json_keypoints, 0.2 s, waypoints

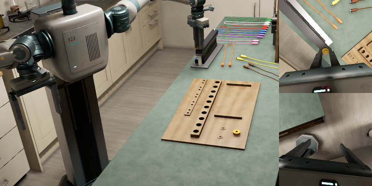R 456 -392 268, 0 0 -100, 0 -100 0, 128. L 197 657 128, 0 0 -100, 99 -13 0, 28. Base. Camera 1668 -799 960, -73 50 -47, 61 78 -11
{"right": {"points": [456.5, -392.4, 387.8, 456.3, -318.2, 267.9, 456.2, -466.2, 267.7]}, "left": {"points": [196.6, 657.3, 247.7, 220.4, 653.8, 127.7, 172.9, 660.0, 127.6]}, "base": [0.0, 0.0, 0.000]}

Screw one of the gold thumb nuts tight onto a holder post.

{"right": {"points": [456.4, -392.2, 388.0, 456.1, -318.1, 268.1, 456.1, -466.1, 268.0]}, "left": {"points": [196.1, 657.4, 247.4, 202.7, 649.8, 127.4, 188.8, 664.1, 127.4]}}
